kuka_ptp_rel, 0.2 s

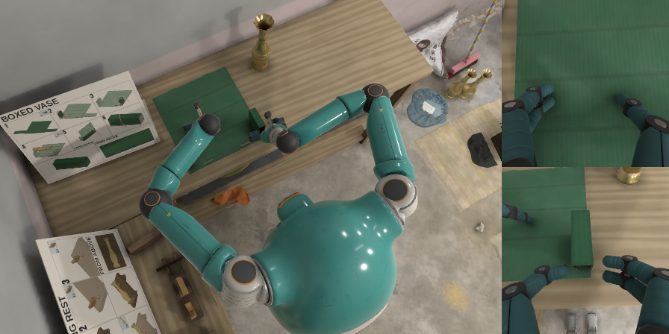R joints 86 48 -78 123 -139 88 7, 486 -78 61, 60 0 -80, 0 -100 0, 45, tips 0 -32 130, 12 30 130, -12 30 131. L joints 84 43 -72 86 -123 72 -30, 613 111 22, 43 0 -90, -9 -99 -5, 93, tips 0 55 145, 12 -54 147, -12 -54 146. Torso joints 462. Base. Camera 32 247 1325, 26 -16 -95, -47 -88 3

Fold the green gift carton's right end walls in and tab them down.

R: PTP_REL {A1 -0.62, A2 2.82, A3 0.74, A4 2.29, A5 3.10, A6 -0.28, A7 -0.99}
R: GRIP(45.1)
L: GRIP(93.4)
L: SET_thumb({thumb_x 0.0, thumb_y -1.2, thumb_z -0.4})
